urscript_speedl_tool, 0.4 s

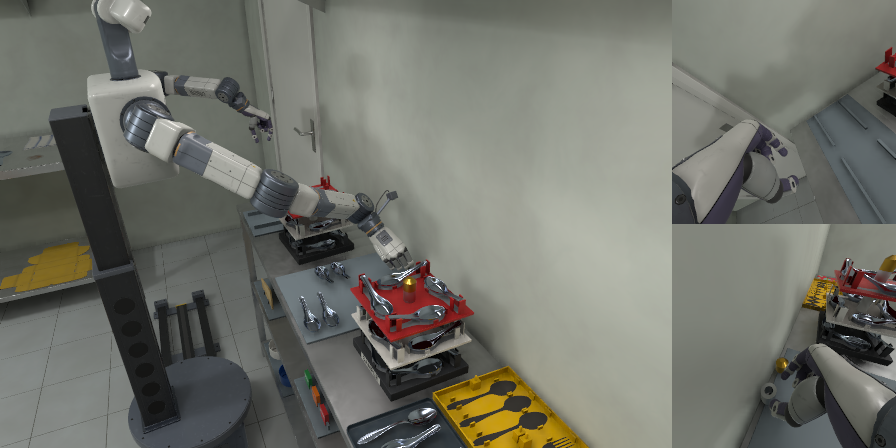R 172 780 1219, 46 87 18, 36 0 -93, 19, tips 15 23 124, 15 71 125, 6 43 74, -10 40 66, -22 39 60. L -313 557 1809, 0 100 0, -91 0 -42, 19, tips 15 -23 124, 15 -70 126, 6 -43 73, -10 -40 66, -21 -39 59. Base. Camera 847, -3 46 89, 100 5 0

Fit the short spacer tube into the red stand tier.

speedl(in_tool([0.001, 0.002, 0.017, -0.01, 0.00, 0.01]), a=5) # right
rq_move(205) # right
set_thumb([0.000, 0.000, 0.000]) # right
set_index([0.000, 0.000, 0.000]) # right
set_middle([0.000, 0.000, 0.000]) # right
set_ring([0.000, 0.000, 0.000]) # right
set_little([0.000, 0.000, 0.000]) # right
speedl(in_tool([0.000, 0.000, 0.000, 0.00, 0.00, 0.00]), a=5) # left
rq_move(206) # left
set_thumb([0.000, 0.000, 0.000]) # left
set_index([0.000, 0.000, 0.000]) # left
set_middle([0.000, 0.000, 0.000]) # left
set_ring([0.000, 0.000, 0.000]) # left
set_little([0.000, 0.000, 0.000]) # left
set_base([0.000, 0.000, 0.000])
